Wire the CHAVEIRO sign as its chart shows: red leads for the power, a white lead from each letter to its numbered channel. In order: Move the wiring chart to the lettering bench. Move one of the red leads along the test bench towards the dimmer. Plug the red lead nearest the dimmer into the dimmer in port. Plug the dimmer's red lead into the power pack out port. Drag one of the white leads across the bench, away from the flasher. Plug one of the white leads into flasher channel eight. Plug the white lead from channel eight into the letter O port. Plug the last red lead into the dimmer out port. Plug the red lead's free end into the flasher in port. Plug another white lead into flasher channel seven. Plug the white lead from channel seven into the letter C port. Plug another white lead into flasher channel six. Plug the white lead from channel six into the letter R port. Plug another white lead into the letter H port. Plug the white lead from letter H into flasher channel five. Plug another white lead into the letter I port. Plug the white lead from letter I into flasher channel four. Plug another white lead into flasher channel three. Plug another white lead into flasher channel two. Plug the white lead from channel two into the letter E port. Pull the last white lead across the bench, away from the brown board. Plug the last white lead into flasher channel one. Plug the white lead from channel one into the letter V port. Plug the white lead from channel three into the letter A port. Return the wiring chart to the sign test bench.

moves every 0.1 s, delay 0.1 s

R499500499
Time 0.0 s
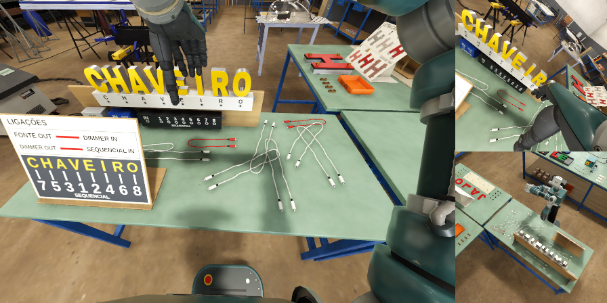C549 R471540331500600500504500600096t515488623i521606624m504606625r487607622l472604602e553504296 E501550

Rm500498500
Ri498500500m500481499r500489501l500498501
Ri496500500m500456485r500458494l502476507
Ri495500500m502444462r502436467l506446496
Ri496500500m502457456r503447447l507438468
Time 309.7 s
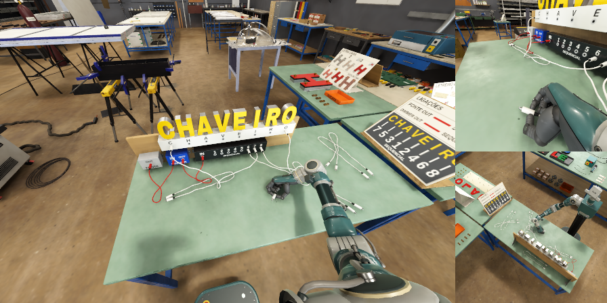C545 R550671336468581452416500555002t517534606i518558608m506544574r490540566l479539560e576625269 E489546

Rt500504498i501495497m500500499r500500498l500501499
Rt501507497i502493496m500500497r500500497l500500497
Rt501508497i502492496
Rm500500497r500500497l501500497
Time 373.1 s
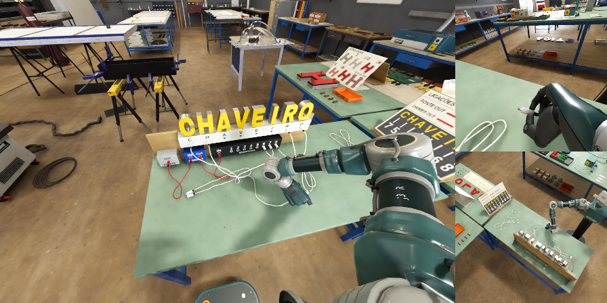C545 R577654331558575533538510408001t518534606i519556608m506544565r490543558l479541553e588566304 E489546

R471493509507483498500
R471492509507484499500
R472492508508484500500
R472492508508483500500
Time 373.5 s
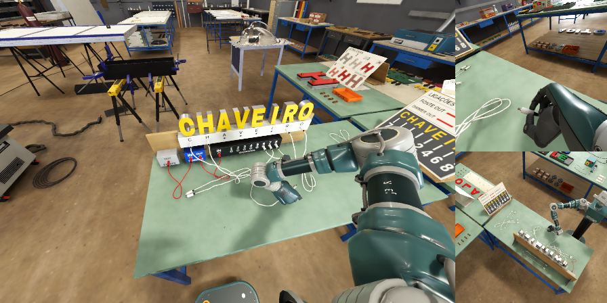C545 R565651337549569553560518422001t518534606i519556608m506544565r490543558l479541553e583565308 E489546

R472492508507483501500
R471492509507484501500
R471492509507484502500
R471492509508483502500e489493507
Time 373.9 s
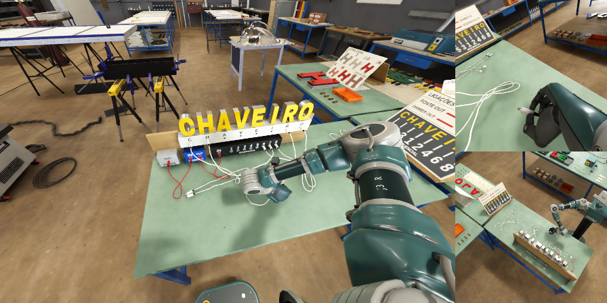C545 R553648342533563571577526441001t518534606i519556608m506544565r490543558l479541553e578564312 E489546

R472492509507483502500
R471493509507484503500
R472493508506485504500
R474493508506486504500e498500501
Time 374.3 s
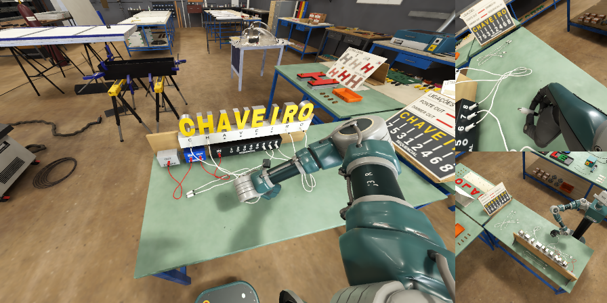C545 R540645347512555583587534465001t518534606i519556608m506544565r490543558l479541553e573562315 E489546

R477493508505487503500e504505498
R480494506504488503500t500504498e503504498
R488496503503493502500e502501499
R495498500
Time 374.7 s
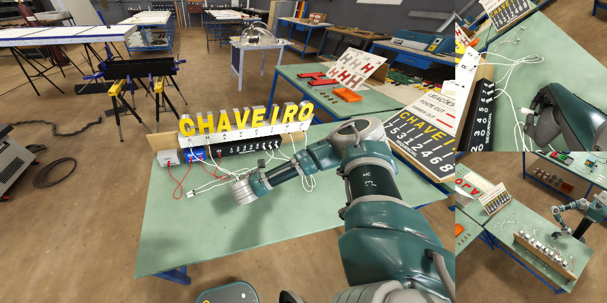C545 R529642351493549587590540485001t518534606i519556608m506544565r490543558l479541553e572563315 E489546

hold
hold
B500499500
B500492501
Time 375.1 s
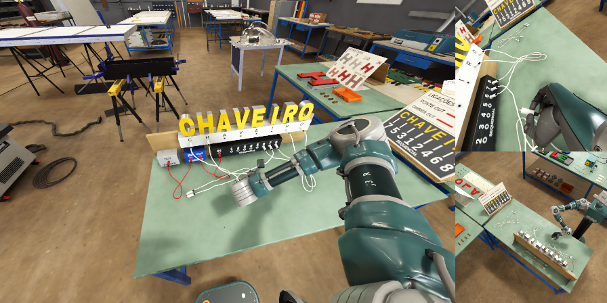C545 R528641352490548587590541487001t517534606i519556608m506544565r490543558l479541553e572563315 E489546

B500481502
B500472503
B501468503
B501472503
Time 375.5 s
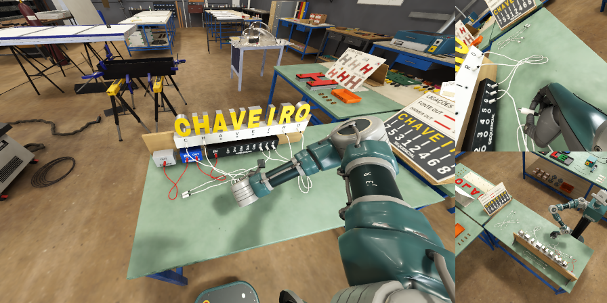C545 R528641352491548587590541487001t517534606i519556608m506544565r490543558l479541553e572563315 E489546

B500483502
B502495501
B510500500
B521498500
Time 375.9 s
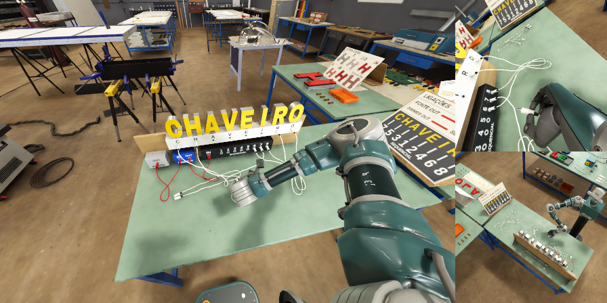C545 R527641352490548587590541488001t517534606i519556608m506544565r490543558l479541553e571563315 E489546

R501502502499500500500 B532494500
B540490500
B545489500
B547489501
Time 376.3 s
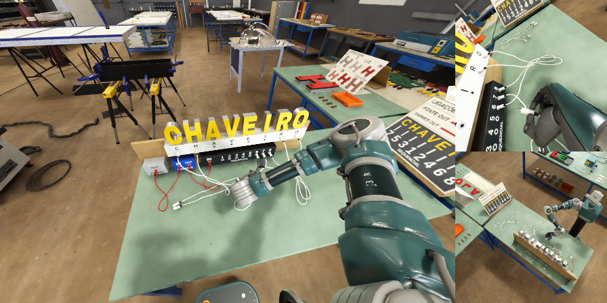C545 R528642352490549587590541487001t517534606i519556608m506544565r490543558l479541553e572563313 E489546

B546490501
B541491501
B534492500
B525494500
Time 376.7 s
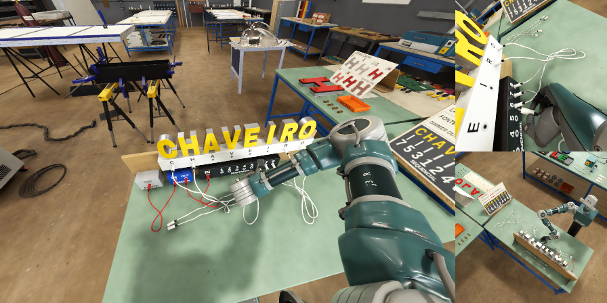C546 R528642351490549587590541487001t517534606i519556608m506544565r490543558l479541553e572563312 E489546

R500498497 B514496500
hold
hold
hold
